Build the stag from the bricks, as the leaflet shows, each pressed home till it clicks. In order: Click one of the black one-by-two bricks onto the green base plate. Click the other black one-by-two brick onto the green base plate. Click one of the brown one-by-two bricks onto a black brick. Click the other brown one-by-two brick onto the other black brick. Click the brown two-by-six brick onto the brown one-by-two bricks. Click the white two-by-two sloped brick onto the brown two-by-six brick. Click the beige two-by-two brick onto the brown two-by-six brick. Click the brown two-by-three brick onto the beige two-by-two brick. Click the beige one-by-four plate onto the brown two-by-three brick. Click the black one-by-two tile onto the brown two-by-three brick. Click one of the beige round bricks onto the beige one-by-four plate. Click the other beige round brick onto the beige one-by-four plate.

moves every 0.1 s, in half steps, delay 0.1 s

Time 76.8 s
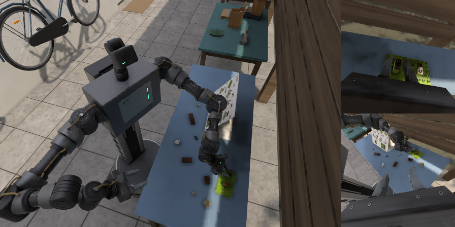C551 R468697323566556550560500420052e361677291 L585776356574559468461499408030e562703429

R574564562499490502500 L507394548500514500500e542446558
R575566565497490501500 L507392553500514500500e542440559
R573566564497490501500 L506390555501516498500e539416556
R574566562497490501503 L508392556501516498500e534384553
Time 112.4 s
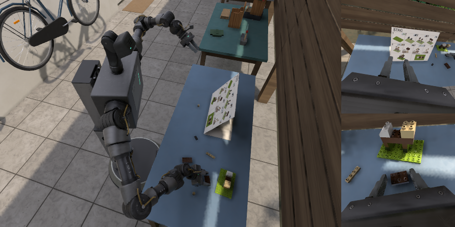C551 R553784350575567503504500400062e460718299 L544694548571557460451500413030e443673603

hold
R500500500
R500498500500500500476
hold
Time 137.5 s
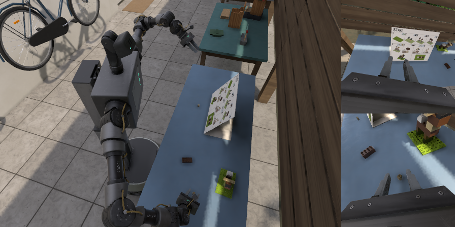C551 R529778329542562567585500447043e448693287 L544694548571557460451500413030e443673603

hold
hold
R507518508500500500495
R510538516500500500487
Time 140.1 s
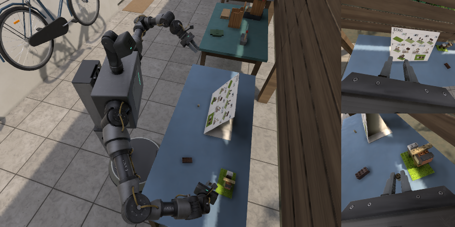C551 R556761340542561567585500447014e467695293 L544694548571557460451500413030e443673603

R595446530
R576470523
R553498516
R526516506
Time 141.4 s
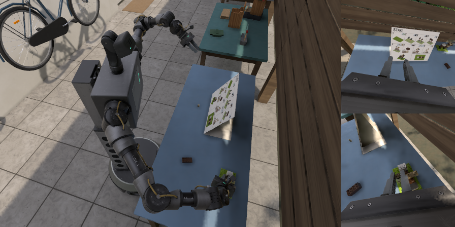C551 R573758345542562567585500447014e482696300 L544694548571557460451500413030e443673603

R500506500
hold
R500502500
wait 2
R500504500
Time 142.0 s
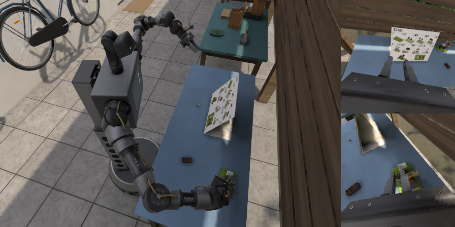C551 R573759345542561567585500447014e482696301 L544694548571557460451500413030e443673603

hold
hold
R500504500
hold
hold
R500506500
R500510500
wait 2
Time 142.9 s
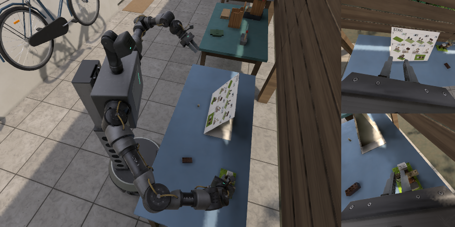C551 R573759345542561567585500447014e482696301 L544694548571557460451500413030e443673603

R500504500
R500502500499500502515
hold
hold
R500500500
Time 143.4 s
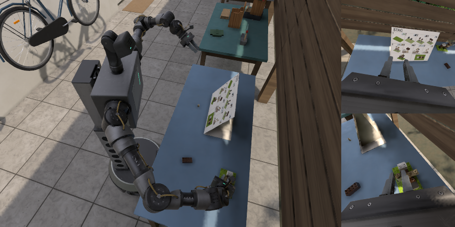C551 R573760345542562567585500447029e482696301 L544694548571557460451500413030e443673603

hold
hold
R497474510
R496452525
R491452561
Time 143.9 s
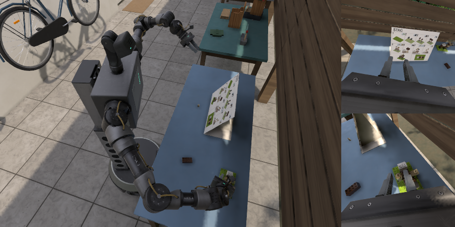C551 R572759345542562567585501447029e482696301 L544694548571557460451500413030e443673603

R485476596501500498503
R480498618
R481508621
R482512623
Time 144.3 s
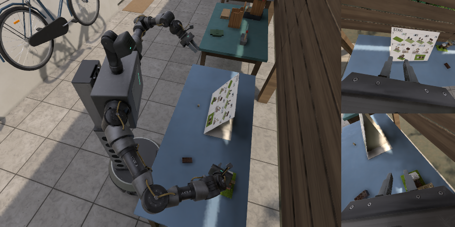C551 R570753363542561567584500447032e481697301 L544694548571557460451500413030e443673603

R480512622
R480512622
R478512621
R480512622500500500503
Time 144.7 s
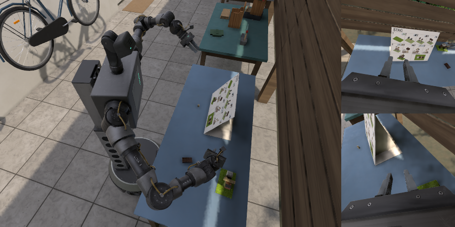C551 R566756387542561567584500446032e487703307 L544694548571557460451500413030e443673603

R480512622
R480514622e546530555
R480512622e549528563
R480512622e548530569
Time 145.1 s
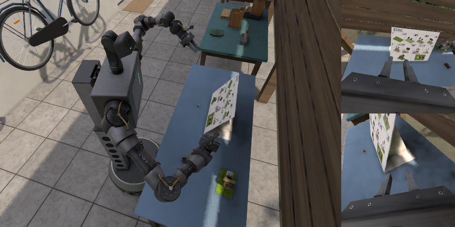C551 R562758410542561567584500446035e496709317 L544694548571557460451500413030e443673603

R480512622e545534575
R481512621e542534580
R480512622501500498503e541532586
R478512621
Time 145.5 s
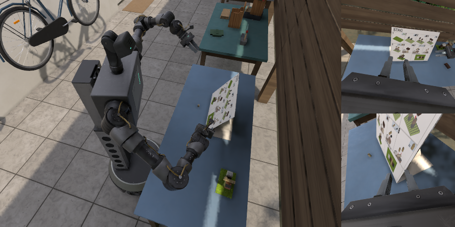C551 R559760434542561567585500447035e504715333 L544694548571557460451500413030e443673603

R478514621500500500504
R481512621
R480512622
R479512624
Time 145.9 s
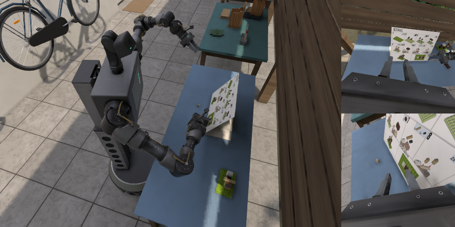C551 R556763455542561567585500447039e509720347 L544694548571557460451500413030e443673603

R480510622503500499500
R478512621
R481516616501500498503
R487532610
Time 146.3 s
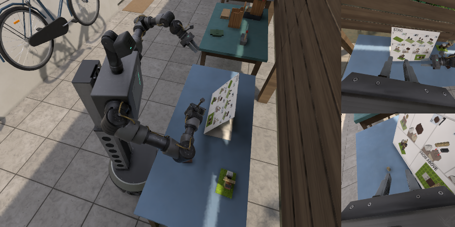C551 R552765478542561568585500447039e512724367 L544694548571557460451500413030e443673603

R496548592
R501560564
R508556533
R506540510
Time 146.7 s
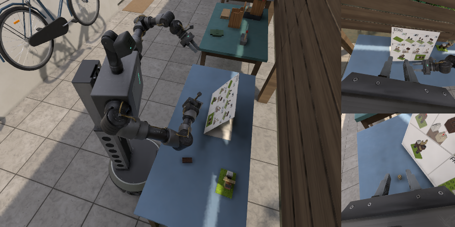C551 R550774498542561567585500447042e510728388 L544694548571557460451500413030e443673603

hold
hold
hold
hold
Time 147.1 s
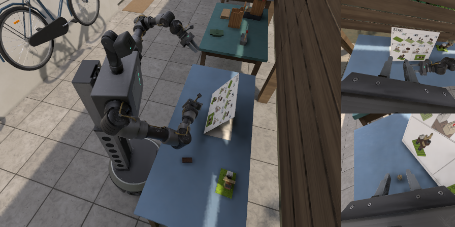C551 R551778498543560567585500447042e509729388 L544694548571557460451500413030e443673603

R507520508500500500495
R511538514500500500487
R509546513
R504538506
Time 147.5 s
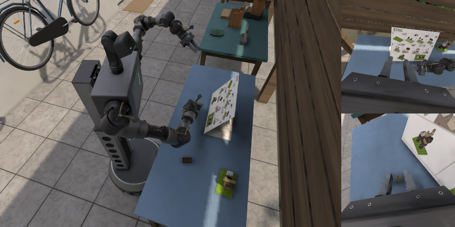C551 R553783500543560567585500447029e507730392 L544694548571557460451500413030e443673603

R502522501
R500508500
hold
R498500499500500500479
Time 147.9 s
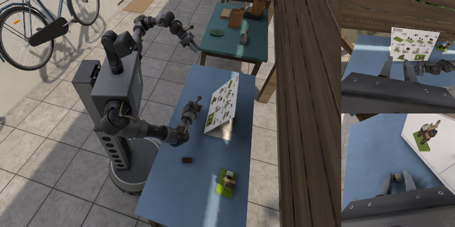C551 R553786501543560567585500447029e507731393 L544694548571557460451500413030e443673603

hold
hold
hold
hold
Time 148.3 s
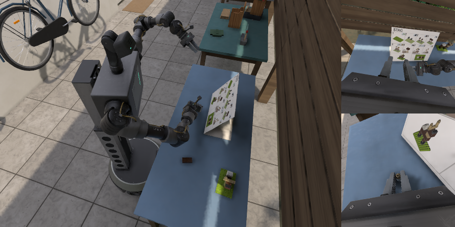C551 R553786501543560567585500447014e507731393 L544694548571557460451500413030e443673603

R500500500
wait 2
R500468500
R500436500
R501400498
R500388496
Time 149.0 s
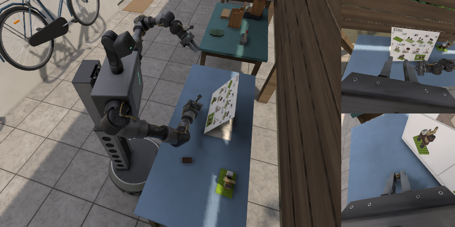C551 R553779501543560567585500447014e510728391 L544694548571557460451500413030e443673603

R505384482
R508394462
R515422427
R520450398
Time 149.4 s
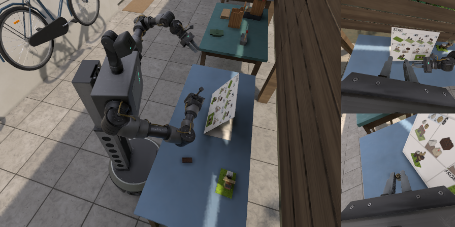C551 R553760497543560567585500447014e514721386 L544694548571557460451500413030e443673603

R525478380e501494393
R525490376
R525498376
R524498378
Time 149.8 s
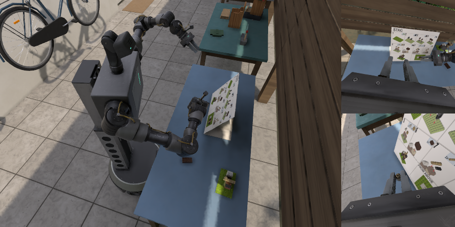C551 R558753474543560567585500447014e515718362 L544694548571557460451500413030e443673603

R524500378
R524498378
R525498376
R522498377
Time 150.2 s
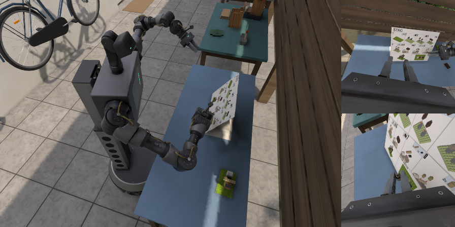C551 R562753453543560567585500447014e511716347 L544694548571557460451500413030e443673603

R524500378
R524498378
R524498378
R524498378
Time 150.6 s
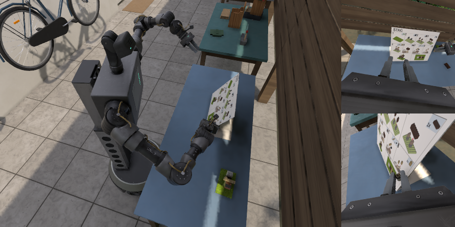C551 R567753427543560567585500447014e502711326 L544694548571557460451500413030e443673603

R524498378
R524498378
R524498378
R524498378
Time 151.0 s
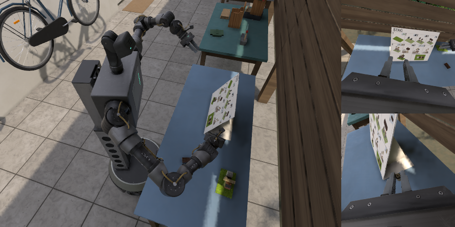C551 R571752406543560567585500447014e496707317 L544694548571557460451500413030e443673603

R524498378
R524498378
R524498378
R524498378
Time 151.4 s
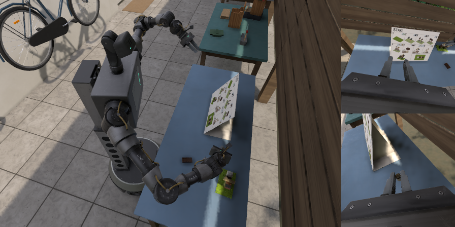C551 R576752382543560568585500447014e490703309 L544694548571557460451500413030e443673603

R524498378
R524496378
R523500379
R522502386
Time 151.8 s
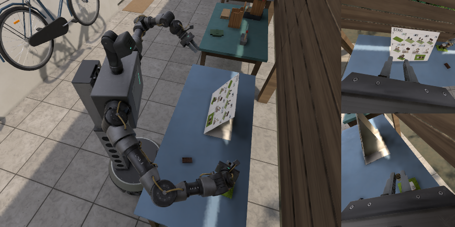C551 R581751356543560568585500447014e489696306 L544694548571557460451500413030e443673603

R518518412
R511530443
R506532476
R502520492
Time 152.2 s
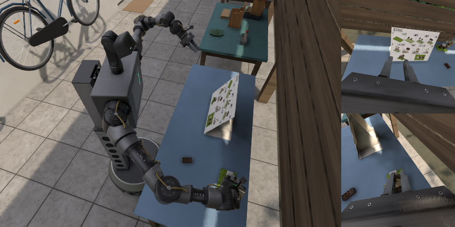C551 R584755340543560568585500447014e494695309 L544694548571557460451500413030e443673603

R500512500
R500506500
R500504500
hold
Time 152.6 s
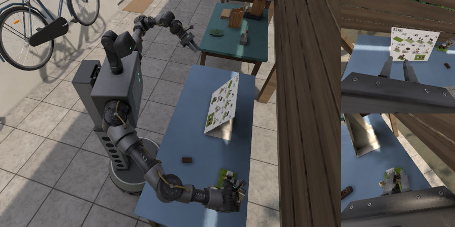C551 R584757340543560568585500447014e494695310 L544694548571557460451500413030e443673603

hold
hold
R499502502
R499504502
R499506502
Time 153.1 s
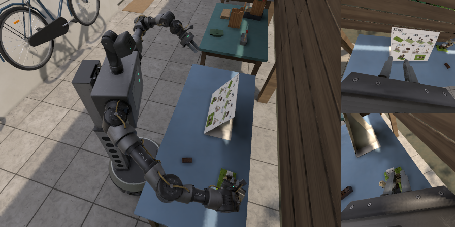C551 R584758340543560567585500447014e494696310 L544694548571557460451500413030e443673603

R500506500
hold
hold
hold
hold
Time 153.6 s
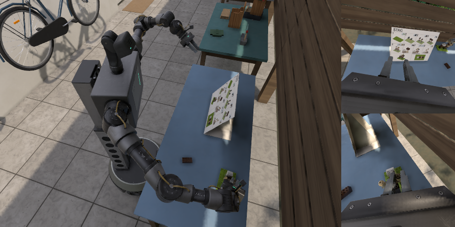C551 R584758340543560568585500447014e494696310 L544694548571557460451500413030e443673603

R500504500
hold
R500504500
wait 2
R500506500
R500508500
R500510500
hold
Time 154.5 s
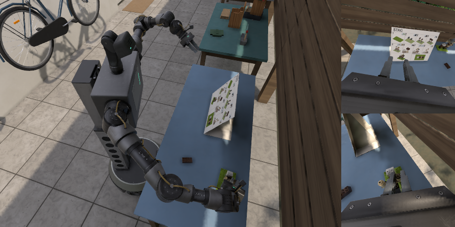C551 R584759340543560568585500447014e494697311 L544694548571557460451500413030e443673603

hold
R500502500
R500502500499500502515
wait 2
R500500500
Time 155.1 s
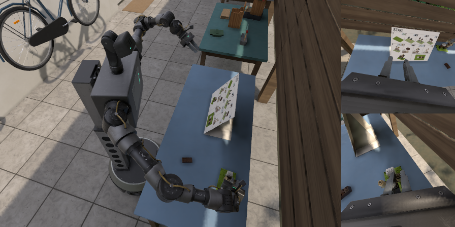C551 R584759340542560567585500447020e494696311 L544694548571557460451500413030e443673603

hold
hold
hold
R498468499
R495436493500500500526
